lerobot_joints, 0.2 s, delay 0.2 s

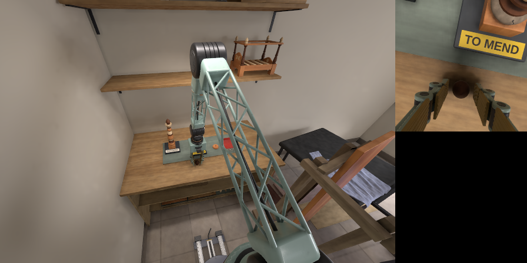R joints -3 59 108 -1 13 1, 759 37 35, 0 0 -100, 5 -100 0, 54. Torso joints 334. Base. Camera 63 191 934, 76 -17 -63, -22 -98 0
{"j1.pos": -3.0, "j2.pos": 58.7, "j3.pos": 108.0, "j4.pos": -0.7, "j5.pos": 13.3, "j6.pos": 0.7, "grip.pos": 31, "t1.pos": 333.6, "forward.pos": 0.0, "left.pos": 0.0, "turn_left.pos": 0.0}

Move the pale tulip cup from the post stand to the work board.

{"j1.pos": -3.0, "j2.pos": 56.1, "j3.pos": 108.8, "j4.pos": -0.6, "j5.pos": 15.1, "j6.pos": 0.6, "grip.pos": 31, "t1.pos": 333.7, "forward.pos": 0.0, "left.pos": 0.0, "turn_left.pos": 0.0}
